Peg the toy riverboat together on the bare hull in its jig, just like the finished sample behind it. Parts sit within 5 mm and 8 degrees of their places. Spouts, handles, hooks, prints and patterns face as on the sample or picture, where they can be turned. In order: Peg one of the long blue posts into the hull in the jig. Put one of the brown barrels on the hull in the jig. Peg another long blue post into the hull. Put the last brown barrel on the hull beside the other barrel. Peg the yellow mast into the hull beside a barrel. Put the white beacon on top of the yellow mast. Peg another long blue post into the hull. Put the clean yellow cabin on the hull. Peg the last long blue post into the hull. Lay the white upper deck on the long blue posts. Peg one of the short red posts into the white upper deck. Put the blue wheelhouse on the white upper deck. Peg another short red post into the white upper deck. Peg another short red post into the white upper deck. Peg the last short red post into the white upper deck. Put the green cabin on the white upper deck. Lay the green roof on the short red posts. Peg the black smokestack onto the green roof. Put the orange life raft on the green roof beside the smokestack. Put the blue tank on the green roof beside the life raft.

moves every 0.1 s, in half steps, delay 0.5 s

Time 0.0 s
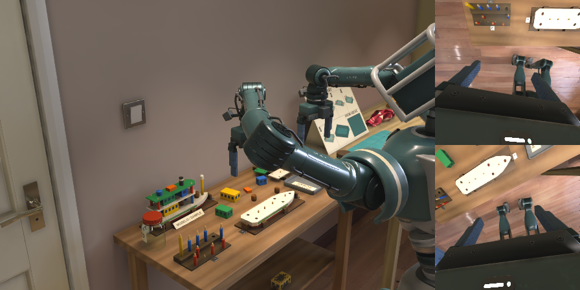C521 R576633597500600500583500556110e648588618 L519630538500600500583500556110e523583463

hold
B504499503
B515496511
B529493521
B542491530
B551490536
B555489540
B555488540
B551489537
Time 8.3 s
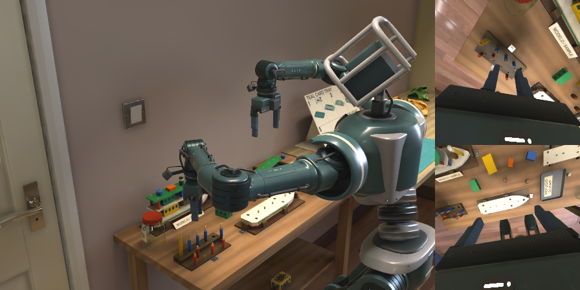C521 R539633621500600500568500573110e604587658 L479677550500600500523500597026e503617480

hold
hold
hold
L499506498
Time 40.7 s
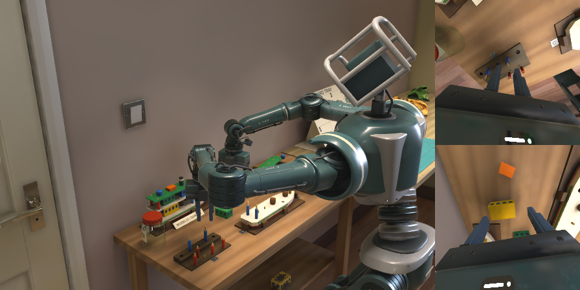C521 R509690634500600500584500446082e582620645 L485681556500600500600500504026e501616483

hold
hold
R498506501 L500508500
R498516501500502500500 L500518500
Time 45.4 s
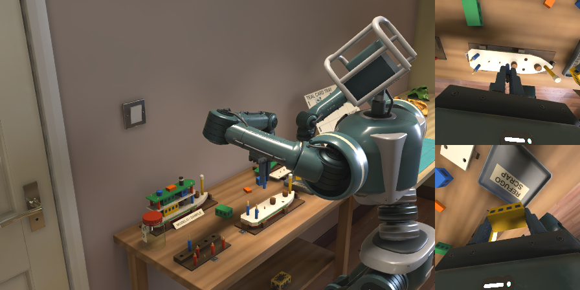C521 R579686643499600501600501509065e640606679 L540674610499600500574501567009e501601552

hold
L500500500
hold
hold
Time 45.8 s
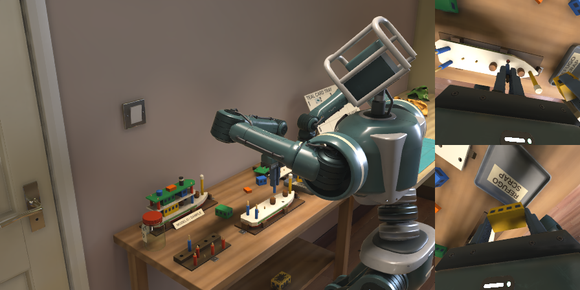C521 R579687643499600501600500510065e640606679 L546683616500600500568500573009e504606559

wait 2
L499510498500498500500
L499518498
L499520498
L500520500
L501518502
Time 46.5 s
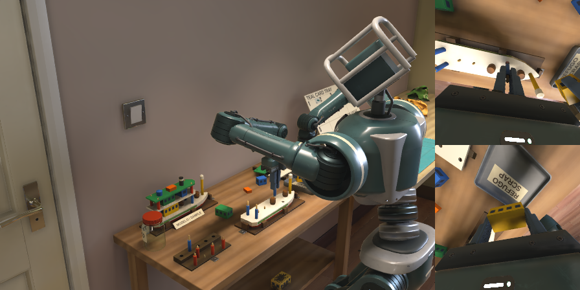C521 R579687643499600501600500510065e640606679 L547685616500600500568500573009e504606559

L500520500
L499522498
R500500500 L499524498
L499518498500500500500
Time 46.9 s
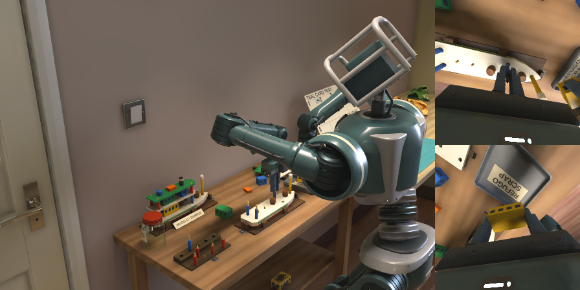C521 R579687643499600501600500510065e640606679 L547688616500600500568500574009e504608560

hold
hold
hold
hold
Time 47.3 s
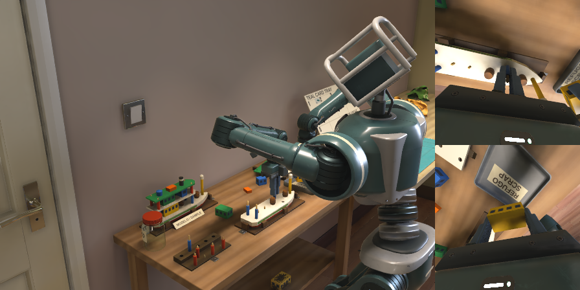C521 R579687643499600501600500510065e640606679 L547692616500600500568500574009e504610560

L499508498500500500511e505496504
L499502498
L500498500
hold
L500486500
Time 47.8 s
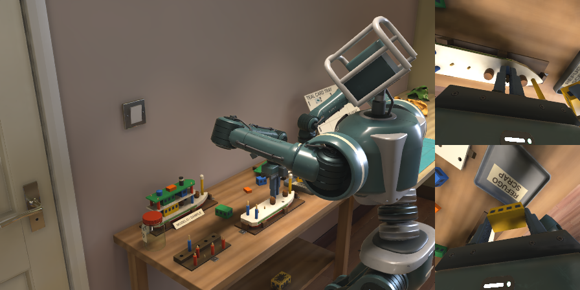C521 R579687643499600501600500510065e640606679 L547692616500600501568500574009e504610560

R500498500 L500474500
R500488500 L500458500
R499474498 L496446497500498500500
R494450492500496500500 L486452487500496500500
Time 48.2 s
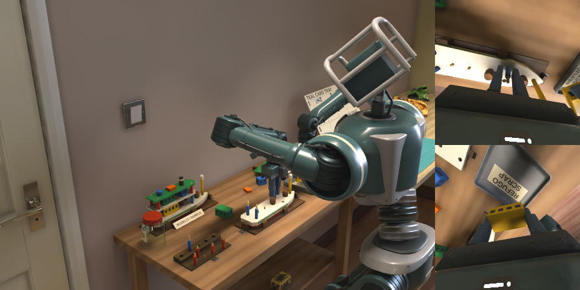C521 R579687643499600501600500510065e640606679 L546692616500600501568500574020e504609560

R485432483500492500500e493462490 L473464473500492500500
R470430468500486500500e469458484 L455474456500486500500
R456438453499480498500e448464482 L440482439500482500506
R441458438499476498500e426474477 L430488430500480500500
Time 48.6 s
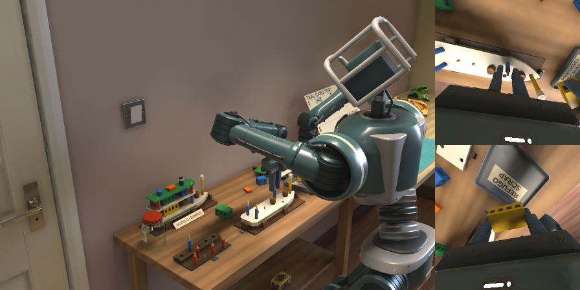C521 R579684643499600501600501510065e641605679 L546683616500600501567499574020e504605558

R432476429500472500500e408482469 L428492429498478501500
R430496424498468501500e403494464 L426496430498476501500
R430508425498468501500e405504459 L426498430499478498500
R429516426498468501500e407510453 L425500428500478500500
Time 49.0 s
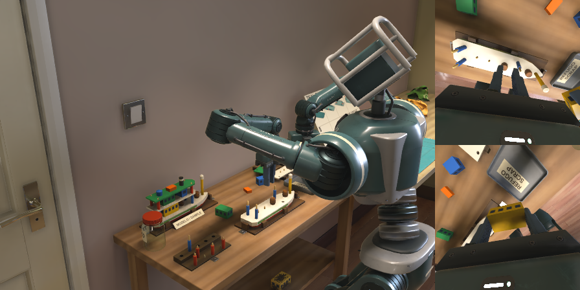C521 R573669636500600501598500520065e635597676 L537676606500600501560499580023e498601545

R429522426498468501500 L427502427500478500500
R431526427500470500500 L428502429498478501500
R432530429500470500500 L428502429498478501500e514518417
R437536433498472501500 L426504430498478501500e517520419
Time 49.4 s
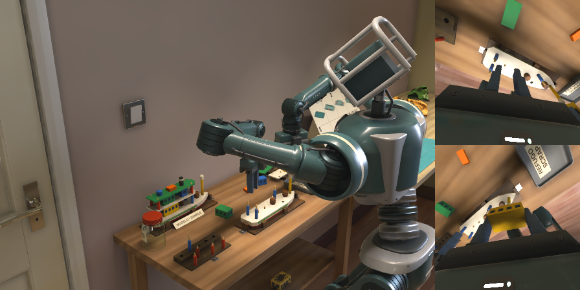C521 R558667620500600501591500542065e613595668 L521675591500600501545499589026e494602522

R446542442498476501500 L428504429500478500500e522524424
R462548461500482500500 L428506429500478500500e524524429
R478550480501490502500 L426508430500478500500
R492542493 L426510430498478501500
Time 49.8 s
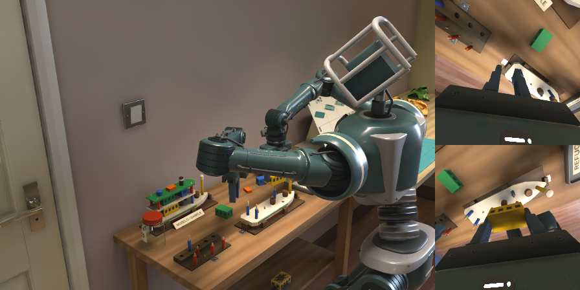C521 R542673603501600500578499563065e594600655 L504676574500600501529499596026e496607501

R500530500 L431514432498478501500
R501516502 L438516440500480500500
L449520452500486500500
L468522469498492501500
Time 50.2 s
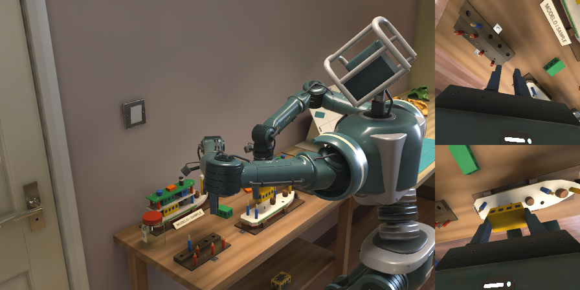C521 R534683594501600500569500573065e584608646 L488677558500600501512499599026e501613485

L486520487498496501500
L496512497
L500504500
hold
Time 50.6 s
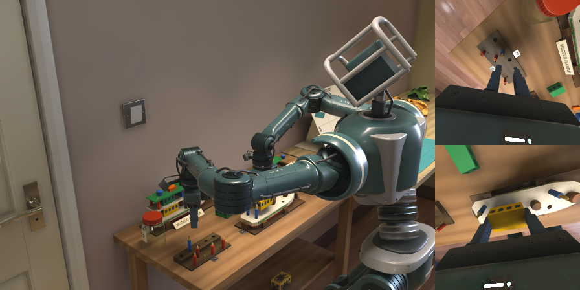C521 R533687593500600500568500573065e583610646 L474681545501600501498499600026e505618477

hold
hold
R500508500 L501510502
R500516500 L501524502
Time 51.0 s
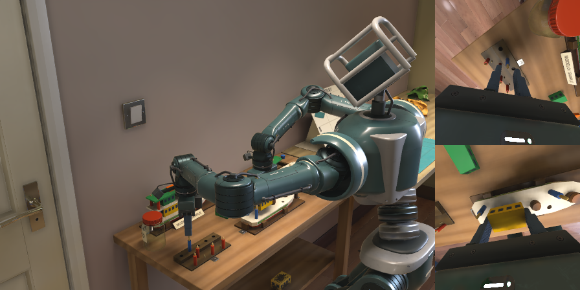C521 R534687594500600500569500573065e583610646 L472684543500600500496500600026e505618476

R500522500 L501542502
R500522500 L500552500
R500524500 L500546500
R500524500 L500530500
R502518499 L500514500
L498504501
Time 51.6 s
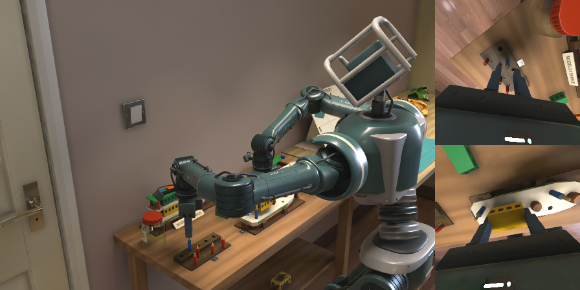C521 R534689594500600500568500573065e583611646 L473687543500600500496500600026e505619477

hold
L498500501500498500474
hold
hold
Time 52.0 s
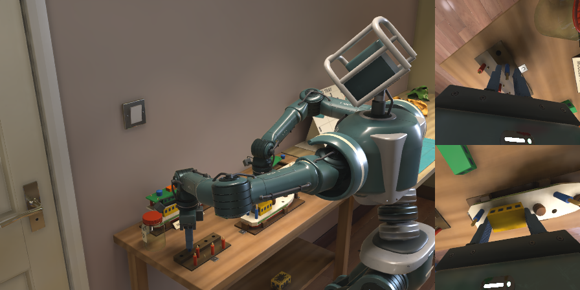C521 R533692594500600500569500573065e583613646 L473696543500600500496500600026e504620478

hold
hold
hold
hold
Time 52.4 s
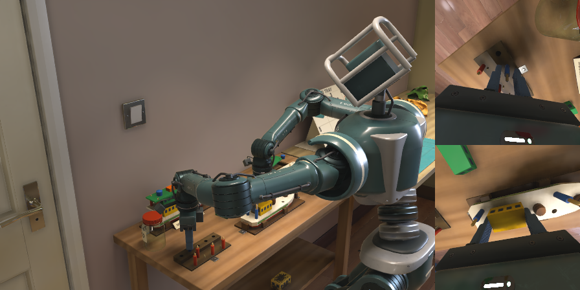C521 R533692594500600500569500573065e583613646 L473696543500600500495500600022e504620478

hold
R500508500500500500510 L500494500
R500502500500500500507 L500484500
R500500500 L501470502500502500500
R500498500 L505462506
R500486500 L519462515500504500500
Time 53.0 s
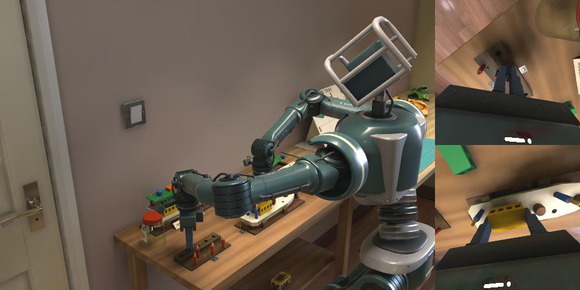C521 R533692594500600500569500573065e583613646 L473696543500600500495500600009e504620478

R500472500 L531466525500508500500
R500454500 L545468535500514500500
R501442502 L557470545500516500500
R506450515500506500500 L561472550500516500500
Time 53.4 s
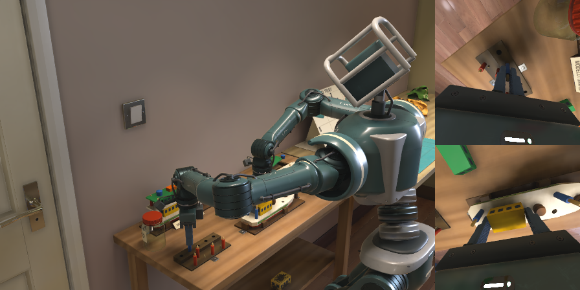C521 R533693594500600500569500573072e583613646 L473691543500600500496500600009e505619477

R511466530500514500500 L561476550499518498500
R518480549500524500500e533476535 L562478551499518498500e481474541
R525488566500532500495e542478543 L565480552500518500500
R528494573499536498500 L565480552502518499500
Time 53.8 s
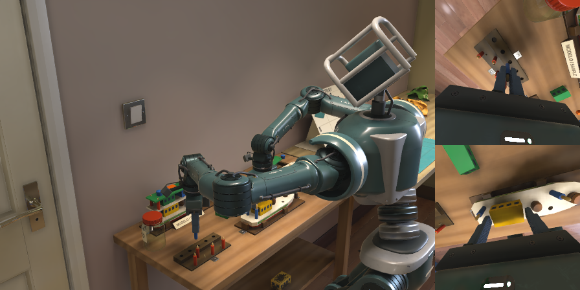C521 R533685594500600500569500573072e584608646 L481683550500600500504500600009e503617480

R529498575499536498500 L565480552502518499500
R528502576500536500500 L564482550500518500500
R528506576500536500500 L562484551500516500500
R529506575500534500500 L562486551500516500500e489472571
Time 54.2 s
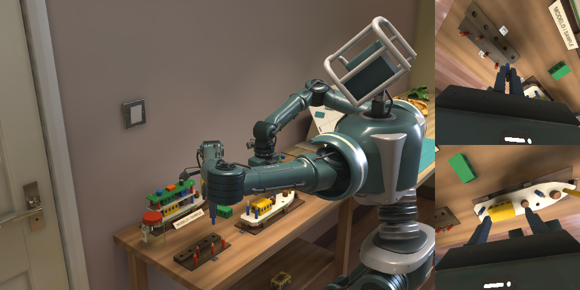C521 R536678602500600500578500563072e591603654 L495678561500600500517500598009e499612489

R529506575500534500500 L565486552500518500500e493470573
R529508575500536500500 L565486552502518499500e497478578
R528510576502536499500 L565488552501518497500e502478578
R528510576502536499500 L563492553499518498500
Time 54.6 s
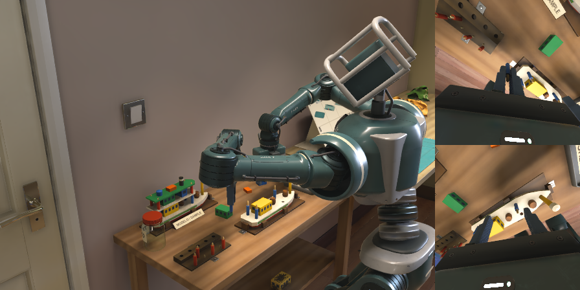C521 R543677619500600500592501539067e603602664 L509673573499600500531500595009e495607502

R529510575500536500500e549502522 L563494553500518500500
R529510575500536500500e548498518 L565498552502518499500
R529510575500536500500 L565502552502518499500
R528512576500536500500 L563512553500518500500
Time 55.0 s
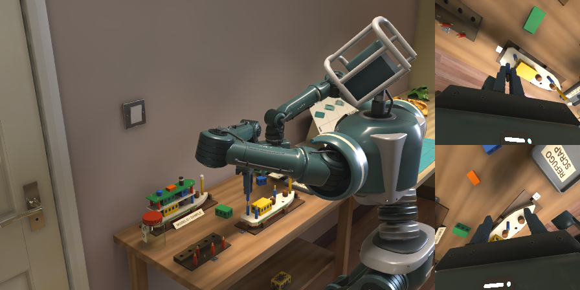C521 R549679636499600499599501512067e615602671 L524670585500600500543500590009e494601519

R528514576500536500500 L560520552500518500500
R529516575500534500500 L551532543502514499500
R528516576500534500500 L541542533502512499500
R527520574500536500500 L527548522
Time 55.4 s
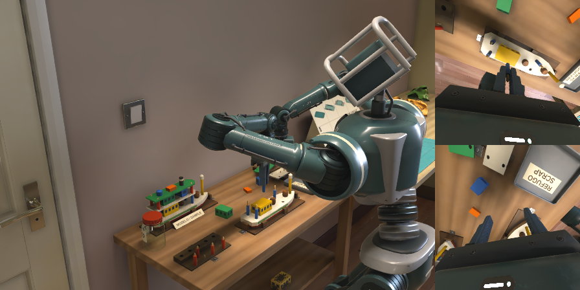C521 R556681653500600500599500484067e626603676 L538669597500600500556500583009e497599538

R528524573502536499500 L515546512500504500500
R526528568502532499500 L507536505
R520530557500526500500e511512503 L503524501e505504509
R514530536500516500500 L500510500e501498502
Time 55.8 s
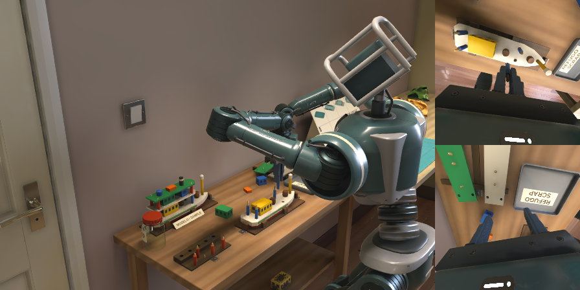C521 R562685670499600499591501458067e635606679 L551675607500600500565500576009e502602555

R506524515500508500500
R502514504
hold
R500500500
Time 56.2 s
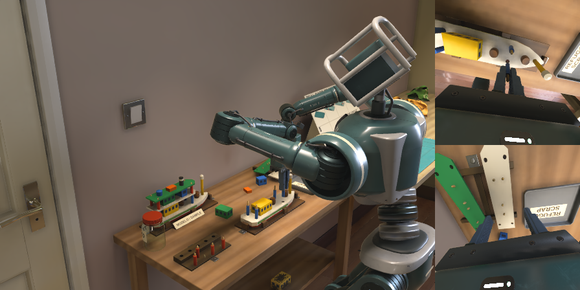C521 R568690685499600500577500436067e639610680 L554684610500600500568500574009e504606559

hold
hold
R500506500502498499500 L500510500502502499500
R497514499 L500518500
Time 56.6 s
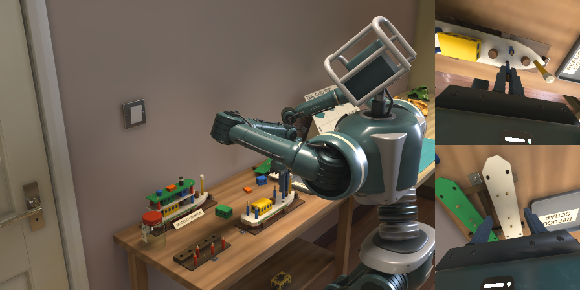C521 R569694689499600500573500431067e639611680 L554685610500600500568500574009e504606559

R499526498 L499520498
R500532500 L500520500501500502500
R500528500 L500520500
R500518500 L500518500
L500522500
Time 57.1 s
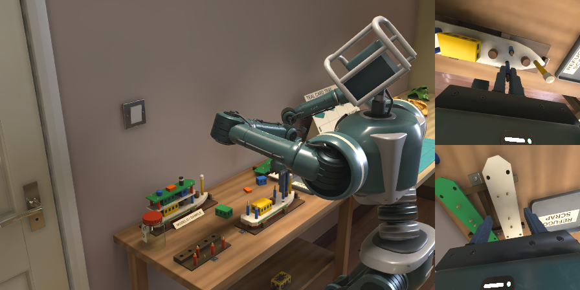C521 R569695689500600500573501432067e638612680 L554686610500600501568499573009e503607559

L500522500
L500516500
R498502501502500499460
R499502503500500500460
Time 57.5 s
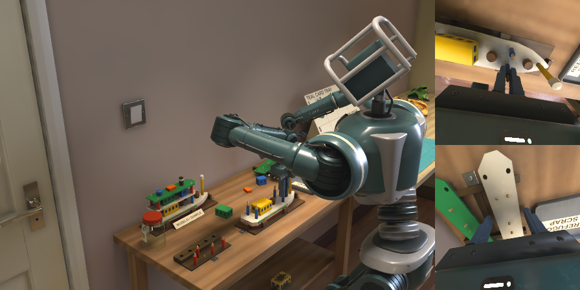C521 R569701688500600500573500432067e637615680 L554690610499600502568499573009e504609560

R500500500500500500460
R500500500500500500460
R498500501500500500490
R499502503500500500490
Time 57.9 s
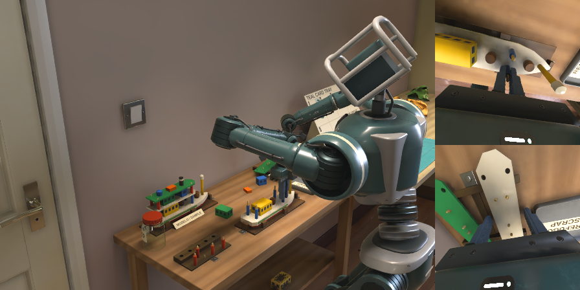C521 R569702688500600501573501432067e637615680 L554691610499600502568499573009e504610560

R498502501500500500490
hold
hold
hold
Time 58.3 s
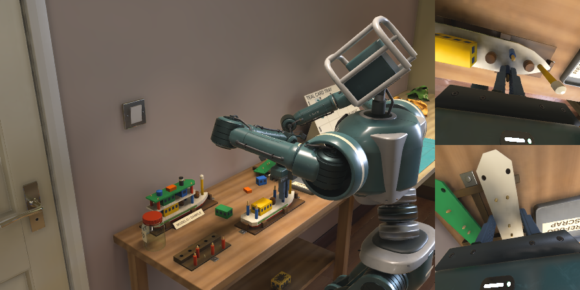C521 R569702688500600501574501432051e637615680 L554691610499600502568499573009e504610560

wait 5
R500492500 L500508500500500500511
R498482496 L500502500
R494468483 L500500500
R488460463 L500494500
R480456443 L500486500
R474456428 L500476500
R472460422e469468489 L499460498
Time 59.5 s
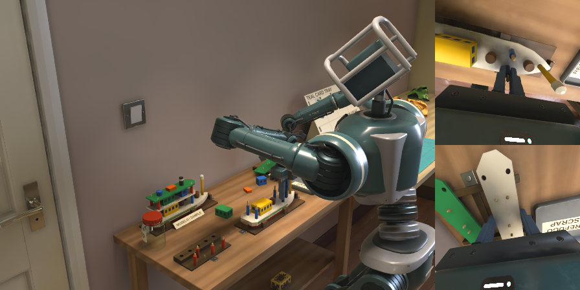C521 R569700688500600501574501432051e637614680 L554692610499600501568500573019e504610560

R472466418 L496448497
R472468415 L486452487500496500500e493468472
R471468416 L474466471500488500500e484474456
R471470416 L455480451500480500500e475484434
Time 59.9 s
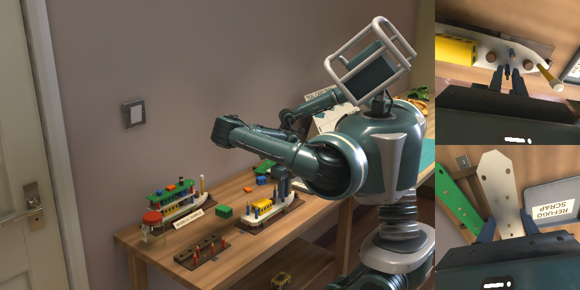C521 R564690676500600501574501432051e635609679 L554688610499600502568499573020e504608560

R470472414 L440488436500476500506e469492413
R470472414 L432494429500472500500e469498399
R471472416 L429500426500470500500e475506394
R470474414 L429504426498470501500e480514391
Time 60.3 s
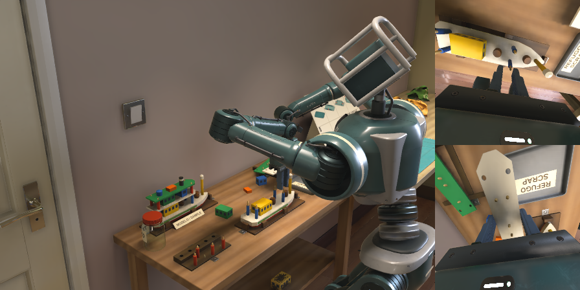C521 R558683658500600502573501432051e627602676 L551679606499600502565499576020e502602553

R470478414 L431508427497472499500e489516391
R470480414 L430510425499472498500e500520390
R470482414 L430510426500472500500e508524388
R469488413 L430510428498470501500e514528392
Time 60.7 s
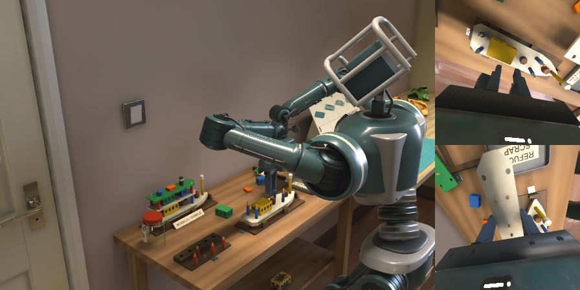C521 R552677639500600502573501432051e616598670 L536677591499600502548499588026e495602531

R470494414 L430512428498470501500e522532399
R473504422 L429514426500472500500e531534403
R477516433 L430514425500472500500
R483528453 L431516427498470501500
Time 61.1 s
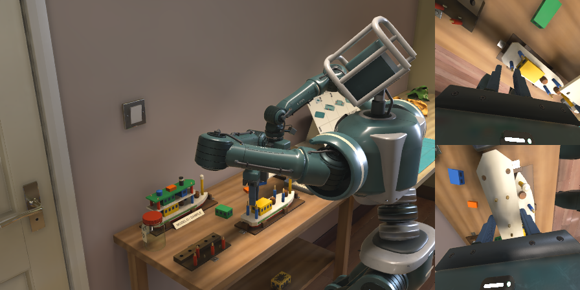C521 R545672620500600501573501432051e604594661 L521679575500600502527499596026e494606506

R489534470 L430520430498472501500
R494532485 L440524439500476500500
R497524495 L452526450500480500500
R500514500 L470526468498488501500
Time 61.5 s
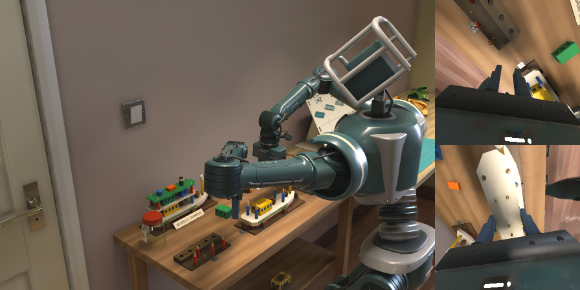C521 R539673602500600501573501432051e592595651 L505682558500600501505499600026e501614484

L486522487498494501500
L496514497
hold
hold
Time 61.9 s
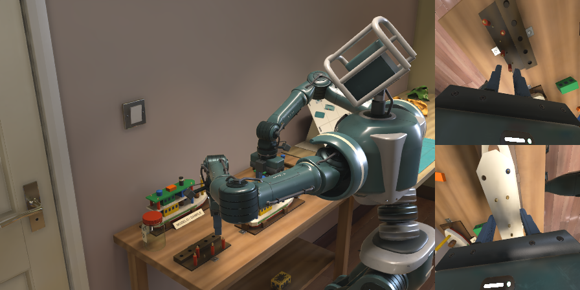C521 R537680598500600501573501432051e588598648 L492687544500600501486499599026e509621471

hold
hold
hold
hold
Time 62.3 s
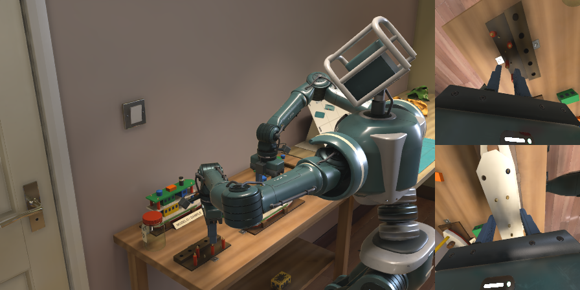C521 R538680598499600501573501432051e588598648 L490690542499600500483500599026e509622471

R500498500
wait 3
R500508500 L500508500
R500516500502502499500 L500518500499500498500
R500516500 L500530500
R500512500 L500538500
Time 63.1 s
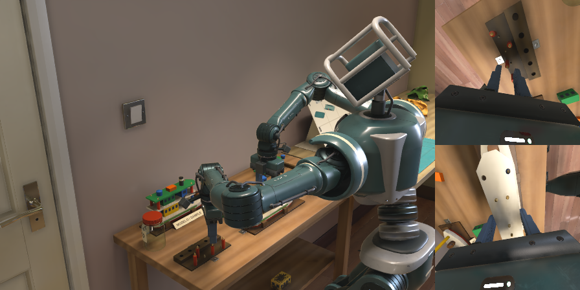C521 R538680598499600501573501432051e588598648 L490690542499600500483500599026e509622471

R500510500 L500534500
R500508500 L500522500
L500510500
hold
